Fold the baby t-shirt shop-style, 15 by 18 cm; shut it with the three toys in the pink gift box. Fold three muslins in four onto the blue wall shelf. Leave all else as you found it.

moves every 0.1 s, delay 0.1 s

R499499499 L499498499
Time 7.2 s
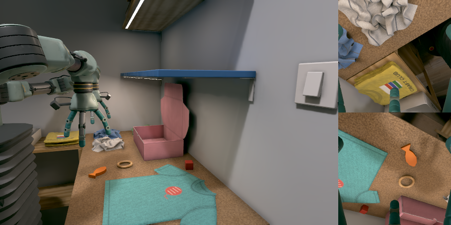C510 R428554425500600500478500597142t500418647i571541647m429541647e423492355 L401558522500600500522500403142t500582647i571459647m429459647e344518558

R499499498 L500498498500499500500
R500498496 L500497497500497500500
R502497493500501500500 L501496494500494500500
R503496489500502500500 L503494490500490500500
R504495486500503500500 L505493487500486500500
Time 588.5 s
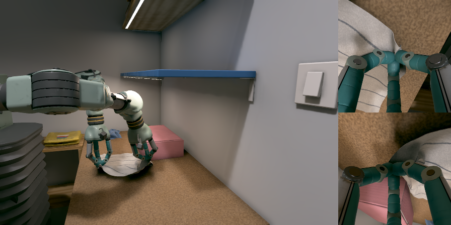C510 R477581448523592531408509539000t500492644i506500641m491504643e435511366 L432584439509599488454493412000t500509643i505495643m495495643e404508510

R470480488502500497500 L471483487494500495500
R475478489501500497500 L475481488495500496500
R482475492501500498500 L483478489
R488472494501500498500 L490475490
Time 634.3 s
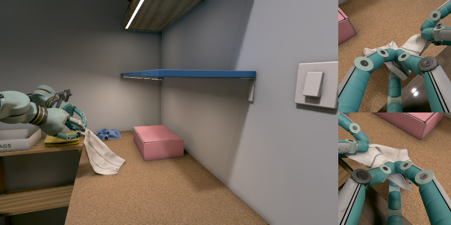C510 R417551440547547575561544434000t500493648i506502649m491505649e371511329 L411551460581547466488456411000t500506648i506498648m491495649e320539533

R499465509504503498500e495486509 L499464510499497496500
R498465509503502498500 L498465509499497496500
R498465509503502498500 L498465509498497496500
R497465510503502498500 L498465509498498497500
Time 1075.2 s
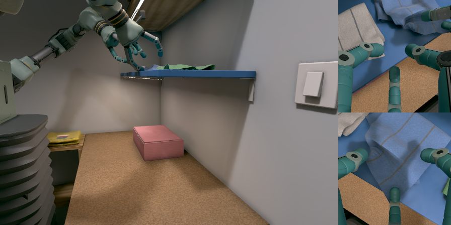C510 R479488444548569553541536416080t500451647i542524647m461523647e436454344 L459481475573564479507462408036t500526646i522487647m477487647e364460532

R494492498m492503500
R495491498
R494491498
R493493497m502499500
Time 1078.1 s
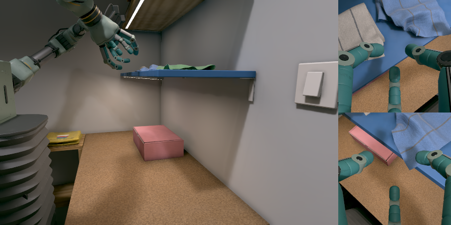C510 R460487436541561567557540429065t500459646i535520646m465520646e432457327 L459481475573564479507462408036t500526646i522487647m477487647e364460532

R498513501503494497500t500499500i500500501m501500500
R501515503t500500501
R505516505501499500500t500501500i499500500m501499500
R509515505t500501500i500500499m500500501
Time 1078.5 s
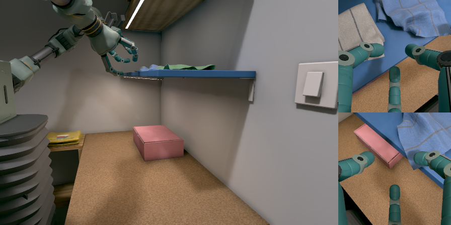C510 R460493437538557573564541435063t500460647i534519647m467520646e435463323 L459481475573564479507462408036t500526646i522487647m477487647e364460532

R511512505
R513508506i501500500m499500500e506504508
R514505506
R514503506
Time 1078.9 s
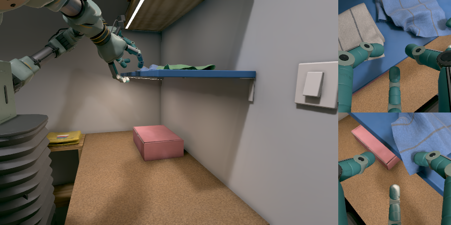C510 R465497439537557573564542435062t500461646i534519646m466519647e438466325 L459481475573565479507462408036t500526646i522487647m477487647e364460532

R513501505
R510500504
R507499502
hold
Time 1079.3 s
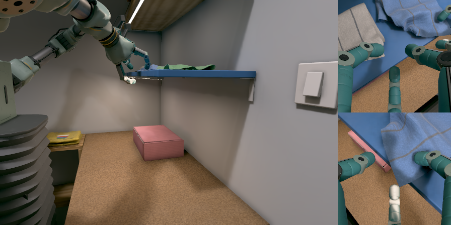C510 R471498441537557573564542435062t500461646i534519646m466519646e440468328 L459481475573564479507462408036t500526646i522487647m477487647e364460532

R500498500
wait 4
R499499500
hold
hold
R499500500
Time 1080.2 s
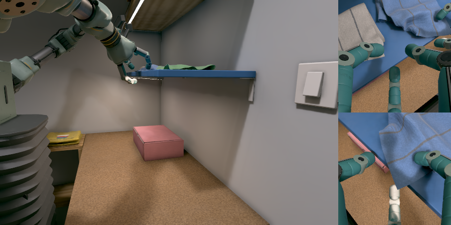C510 R471498441537557573564542435062t500461646i534519646m466519646e440468328 L459481475573564479507462408036t500526646i522487647m477487647e364460532

R499501500
R499502500
R498502499
R498502499
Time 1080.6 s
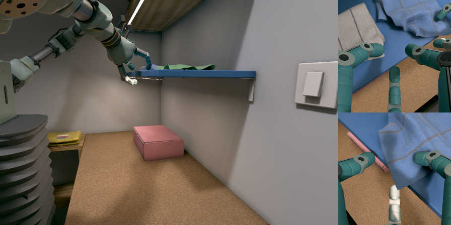C510 R471499441537557573564541435062t500461646i534519646m466519646e440468328 L459481475573564479507462408036t500526646i522487647m477487647e364460532

R499502499
R499502500
R499502500
R499503500i499501500
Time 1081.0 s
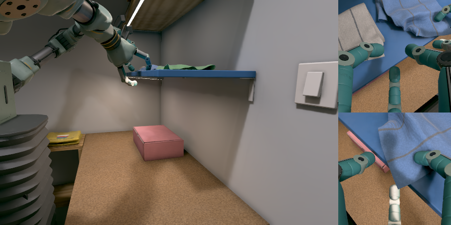C510 R471500441537557573564542435062t500461646i535519646m466519646e441468328 L459481475573564479507462408036t500526646i522487647m477487647e364460532

R499499500
hold
R499498500i497502500
Ri497502500
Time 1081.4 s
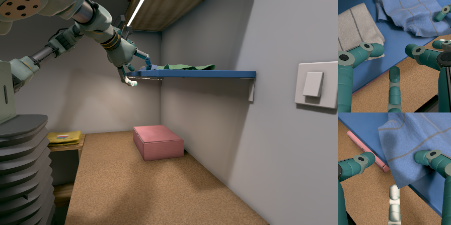C510 R471500441537557573564541435063t500461646i535519646m466519646e441469328 L459481475573564479507462408036t500526646i522487647m477487647e364460532

hold
hold
Ri497502500
hold
R499500499
R499501499i496502500
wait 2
R498501499i496503500
R496502498
R494502498i495503500
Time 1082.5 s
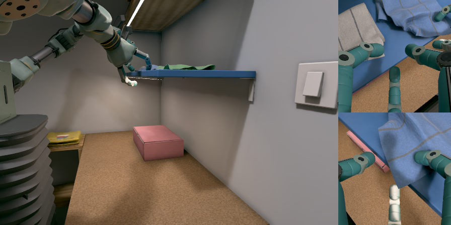C510 R471500441537557573564541435063t500461646i535519647m466519646e441469328 L459481475573564479507462408036t500526646i522487647m477487647e364460532

R492501497
R491501497i492502499
R490501496i491502499
R489501497i490501498
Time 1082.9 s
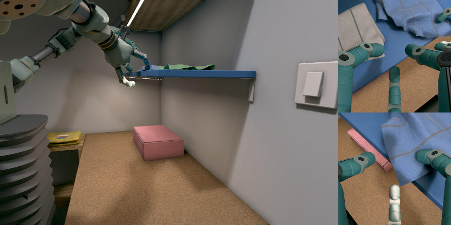C510 R469500440538557573564541435065t500461646i537520647m466519646e440468327 L459481475573565479507462408036t500526646i522487647m477487647e364460532

R489501497
R491501498i489501498
R492501498
Ri489501498
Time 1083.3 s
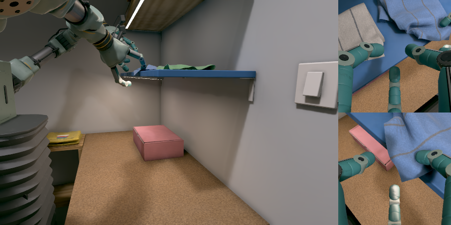C510 R466500440538557573564541435064t500461646i536520647m466519646e439468326 L459481475573564479507462408036t500526646i522487647m477487647e364460532

hold
Ri488501498
hold
Ri488500498
R498501499
R498500499i487500498
R499497500
R501495501499501501500
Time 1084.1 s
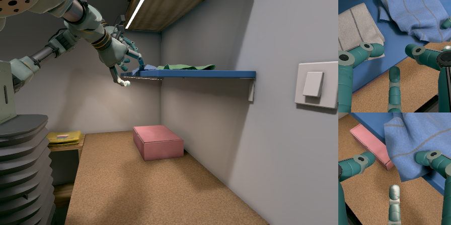C510 R465500439538557573564541435063t500461646i535520646m466519646e439468326 L459481475573564479507462408036t500526646i522487647m477487647e364460532

R504495503
R507496504i493501499
R509497505i497501500
R511498506i500502501
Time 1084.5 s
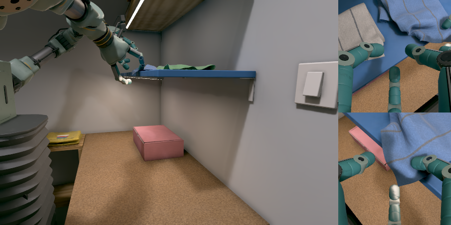C510 R467498440538558572563541434057t500461646i525519645m466519646e439467328 L459481475573564479507462408036t500526646i522487647m477487647e364460532

R509498505t500502500i504501501m502499500
R505498502i505501501
R501496500t500501500i502496501
R499495498t500505499i494492498m507496498
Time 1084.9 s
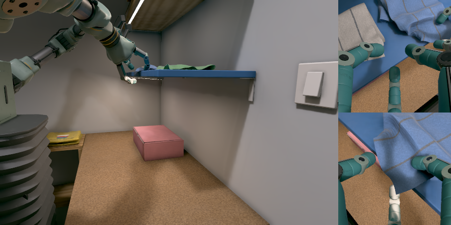C510 R471498442538558572563541434057t500462646i528520646m467519646e440467329 L460481475573565479507462408036t500526646i522487647m477487647e364460532

R499495498t500503500i499497500m503499500
R499496498t500504500m503498500
R498496498t500503501i501500501m503499501
R497496498t500504501
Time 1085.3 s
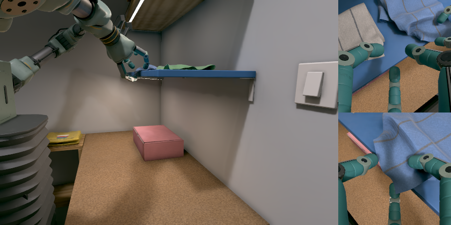C510 R471497441538558572563541434049t500466646i526515646m471517646e440467329 L459481475573564479507462408036t500526646i522487647m477487647e364460532

R497496498t500504500i497498500m504498500
R497496498t500504499i496498499m504497499
R496496497t500510497i488493496m512493496
R496496497t500501500i499500500m501499500
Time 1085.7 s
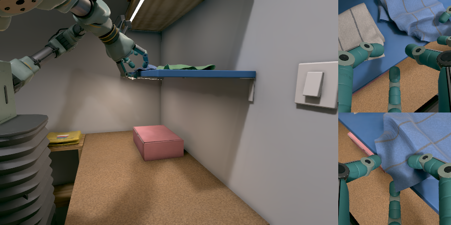C510 R470496441538558572563541434042t500471646i525514646m475515646e440467328 L459481475573564479507462408036t500526646i522487647m477487647e364460532

R496496497t500506499i493496498m507496498
R497496497t500500501i502501502m499501502
R496496498t500503501i499499502m501499502
R496497498t500500501i502501502m498501502
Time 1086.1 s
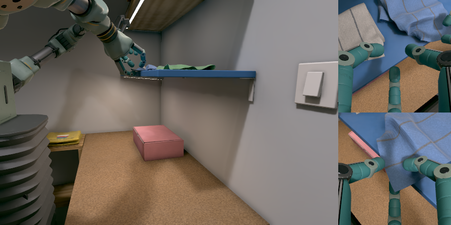C510 R469495440538558572563541434028t500477645i518511644m481511645e439466327 L459481475573564479507462408036t500526646i522487647m477487647e364460532

R496498498t500506498i493496497m507496497
R497498497t500503500i498499500m503498500
Rt500503501i497498501m503498501
R497498498t500502502m501499502
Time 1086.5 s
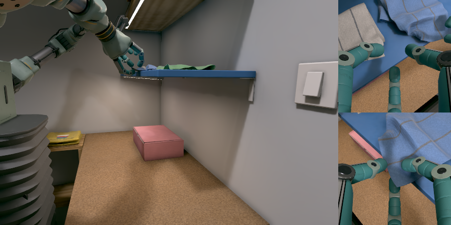C510 R468494439538558572563541434022t500480645i516509645m484509645e438466327 L459481475573564479507462408036t500526646i522487647m477487647e364460532

R497499498t500504501i497498501m504498501
R497499498t500503499i496498499m504498499
R497499498t500510496i488493494m512493494
R497499498t500504500i497498500m503498500
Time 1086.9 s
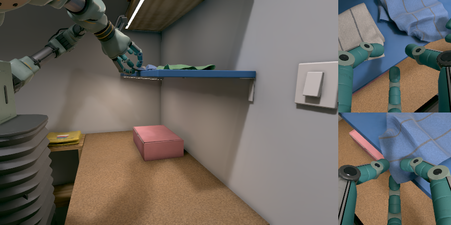C510 R468494439538558572563541434017t500483647i515508647m486508647e438466326 L459481475573565479507462408036t500526646i522487647m477487647e364460532

R497499498t500503501i498499501m502499501
R498500498t500501502i500500503
R498500498t500504501i497499501m503498501
R498501498t500505500i496498500m504498500
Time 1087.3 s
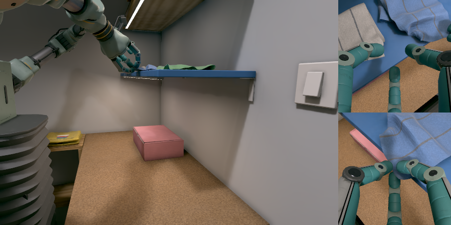C510 R467494438538558572563541434007t500488647i510506646m490505646e438466325 L459481475573564479507462408036t500526646i522487647m477487647e364460532

Rt500506500i495497500m505497500
Rt500506500i495497500m506497500
Rt500506499i494497499m506496499
Rt500507499i493496499m504498498
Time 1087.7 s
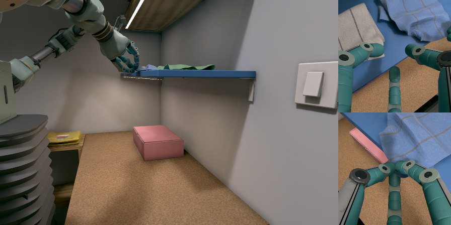C510 R467495438538558572563541434001t500493648i508504648m492505649e438466325 L459481475573565479507462408036t500526646i522487647m477487647e364460532

R499499499t500510494i487493492m514492491
Rt500519489i476487483m526485482
Rt500526482i467481471m535480471
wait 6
R497497499
R495495499
